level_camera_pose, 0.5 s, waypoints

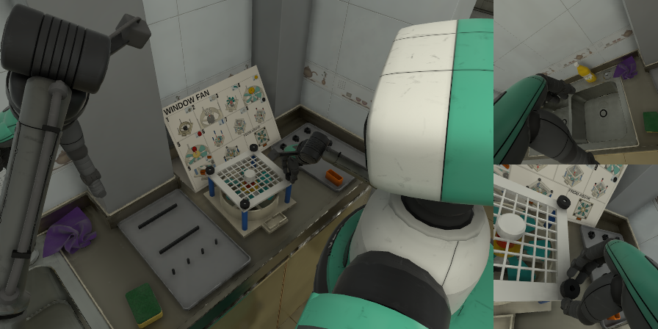R 137 808 815, -1 100 0, -20 0 98, 27, tips 14 24 125, 24 67 125, 6 65 125, -10 43 56, -22 42 51. L -230 333 338, 0 100 0, 87 0 -49, 96, tips 15 12 123, 21 -106 124, 4 -106 125, -13 -107 122, -28 -104 102. Base. Camera 1719, 0 69 73, 100 -1 0
R534702454499600500480500598027t500500500i500500500m500500500r500500500l500500500 L443583335500600500587500451096t500500500i500500500m500500500r500500500l500500500 B500500500

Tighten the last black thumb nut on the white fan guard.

R534702453499600499404500528030i500502500m500504500r500499504l500499504
